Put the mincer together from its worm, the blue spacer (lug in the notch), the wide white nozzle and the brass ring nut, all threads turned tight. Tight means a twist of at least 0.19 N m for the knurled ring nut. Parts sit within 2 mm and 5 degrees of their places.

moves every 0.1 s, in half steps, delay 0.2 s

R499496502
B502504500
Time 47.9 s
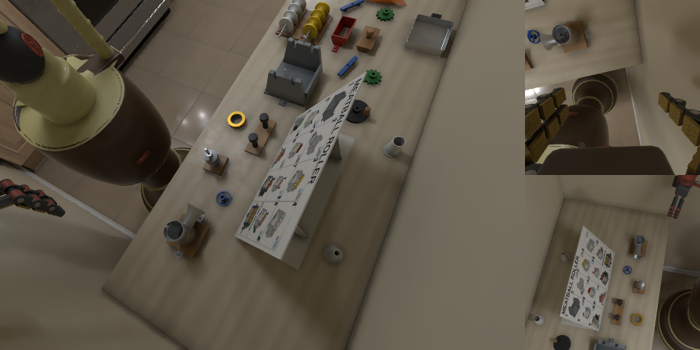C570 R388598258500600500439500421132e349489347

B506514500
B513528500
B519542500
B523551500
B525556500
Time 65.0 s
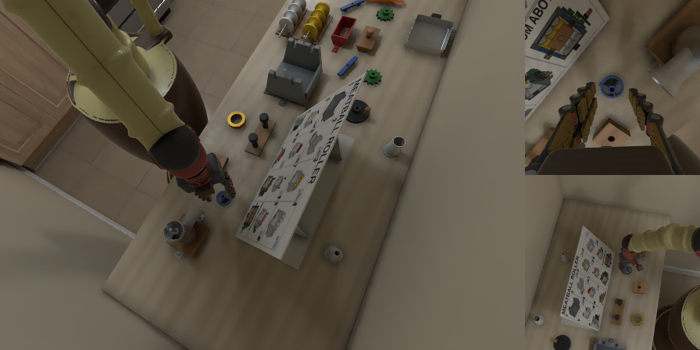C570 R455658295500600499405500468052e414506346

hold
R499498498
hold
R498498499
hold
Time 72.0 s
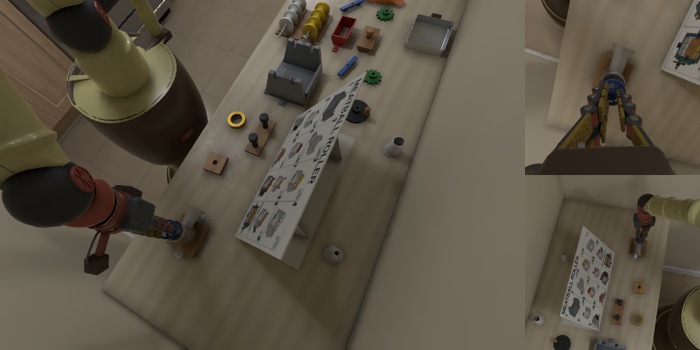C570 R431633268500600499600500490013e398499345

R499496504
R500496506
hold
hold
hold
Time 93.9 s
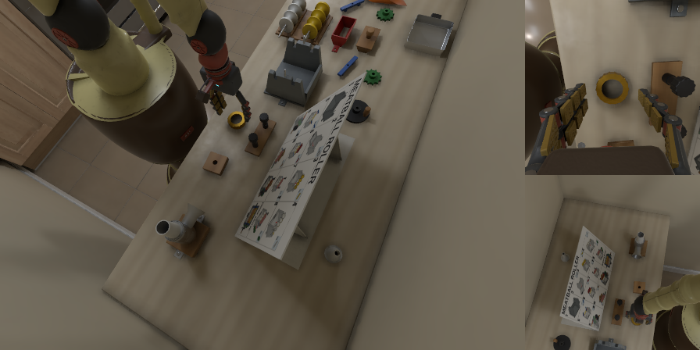C570 R463660361500600500589500454081e413500377

hold
hold
R498496501
hold
R498508501499500498495
R499530502
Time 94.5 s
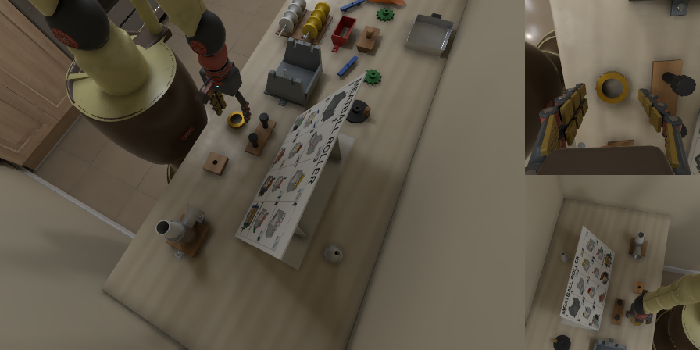C570 R463660361500600500589500454081e412500377

R499542502502500499500
R499540502
R498526499
hold
hold
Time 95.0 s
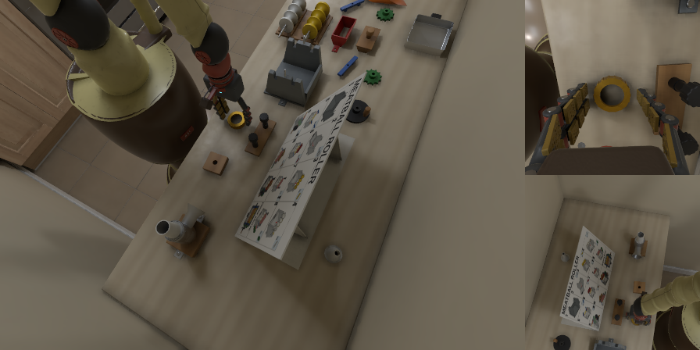C570 R463667361500600501589500454076e419504375

R498496501
hold
hold
hold
hold
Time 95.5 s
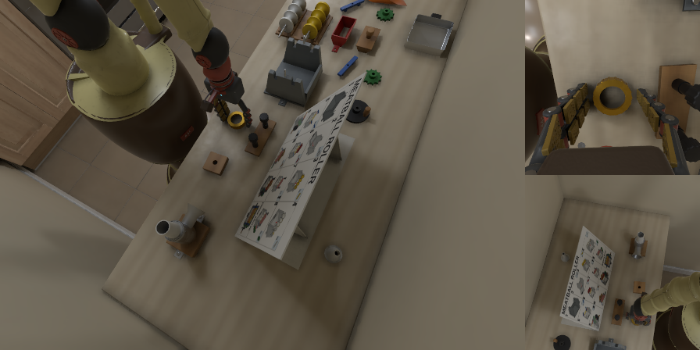C570 R463669361501600501589500454076e420505374

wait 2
R498496499500500500460
R498496499500500500460
R498498501500500500460
R496498501
hold
R498496499499500498460
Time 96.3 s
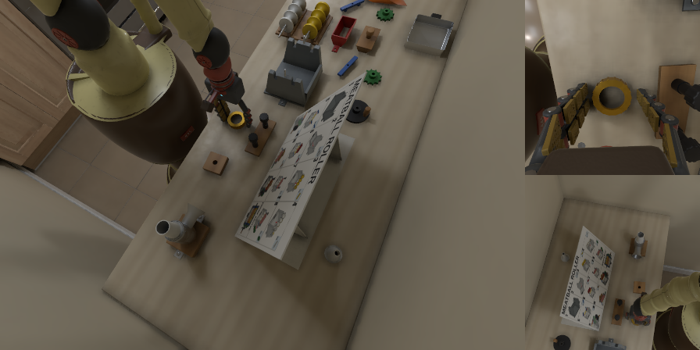C570 R463669361501600501589500454076e420505374

R498496499499500498460
R498498499500500500460
R498498501500500500490
R498498501500500500490
R498498501500500500490
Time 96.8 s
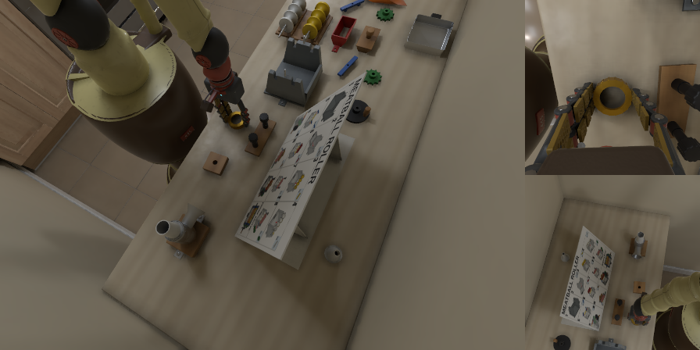C570 R463669361501600500589500454059e420505375

hold
hold
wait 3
R496474499500498500500
R496446499
R498410499499494498500
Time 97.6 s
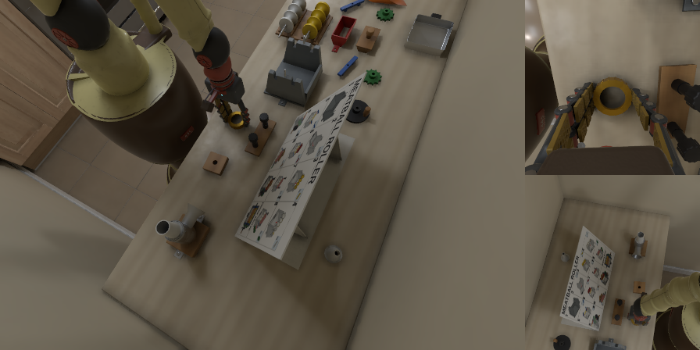C570 R463669361500600500589500454058e420505375

R498388499500490500500
R498370499500486500500
R498366492501484502500
R493368475501482502500
R484380452501480502500
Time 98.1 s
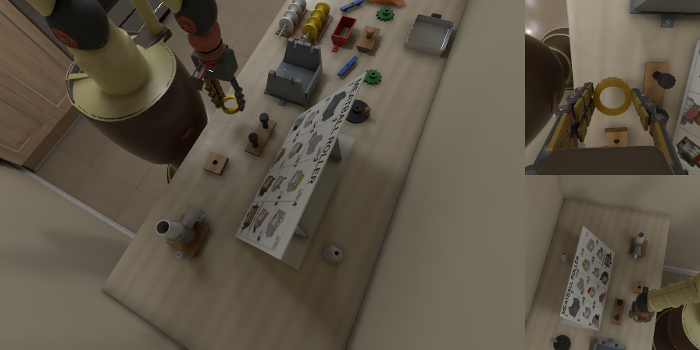C570 R463644361502600500592498462058e401495380

R473406420501478502500
R464436394499476502500
R459466377498476501500
R457484371498478501500
R455496369496478501500
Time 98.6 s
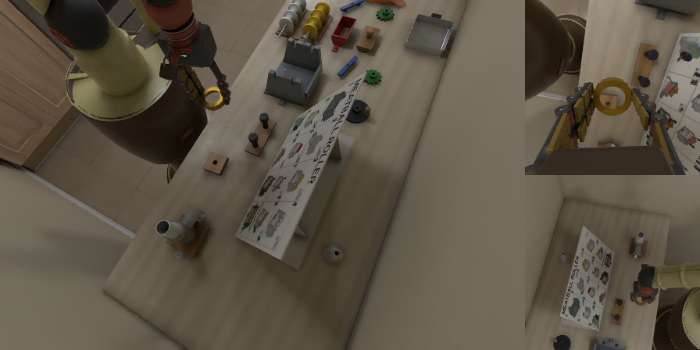C570 R457620344501600501598499480058e384489385

R455498369496476501500
R453498372496476501500
R455496371496478501500
R455496369496478501500
R455498369496480501500
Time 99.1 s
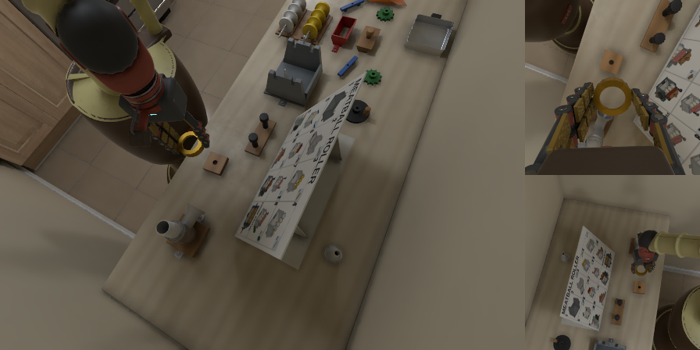C570 R446620311502600501600498500058e389490377

R455500369496480501500
R455504371496482501500
R459516383496486501500
R466532402498490501500
R477542440498494501500
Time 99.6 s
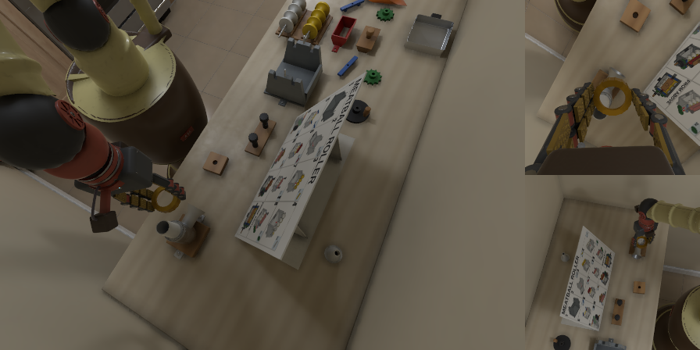C570 R435621279501600501599499517058e394493359

R489542474
R498526499496498501500
hold
hold
hold
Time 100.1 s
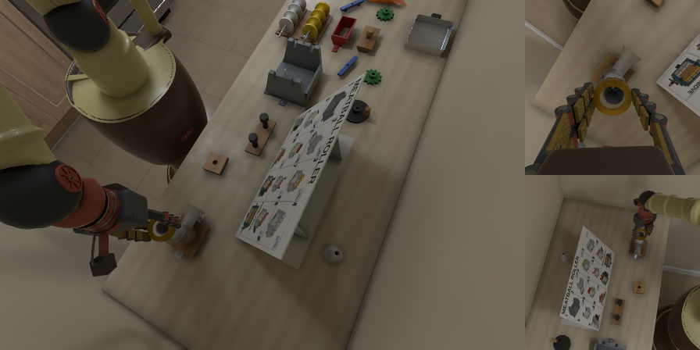C570 R431630268501600500598499521058e397498347

hold
hold
hold
R499496504
hold
hold
